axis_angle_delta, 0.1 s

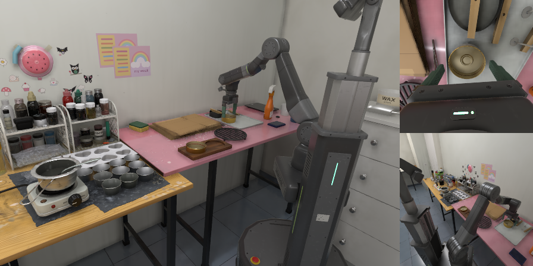R 499 376 833, 0 0 -100, 82 -57 0, 109. Base. Camera -1077 441 1292, 93 7 -36, 9 -99 5

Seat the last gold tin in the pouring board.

position: 0.0 -0.1 -1.5; rotation: -0.74 -0.67 -0.01 0.5
base: 0.0 0.0 0.0
